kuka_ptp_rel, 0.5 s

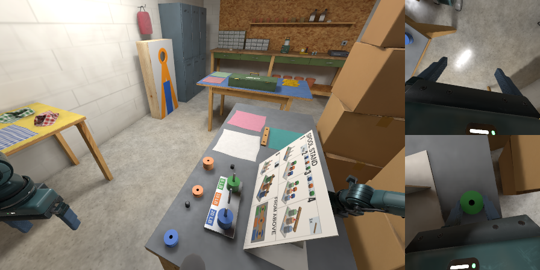R joints 79 76 -123 90 -128 32 71, 432 -518 815, 39 -19 -90, -45 -89 -1, 44. L joints -17 99 4 126 89 -74 38, 324 373 994, 0 0 -100, 0 100 0, 110. Torso joints 465. Base. Head -3 35. Camera 117 -5 1410, 81 -4 -58, -5 -100 0

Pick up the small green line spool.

R: PTP_REL {A1 4.46, A2 6.21, A3 2.36, A4 6.54, A5 2.92, A6 5.99, A7 -6.05}
R: GRIP(39.5)
L: PTP_REL {A1 -0.16, A2 0.08, A3 0.11, A4 -0.03, A5 0.04, A6 0.07, A7 0.00}
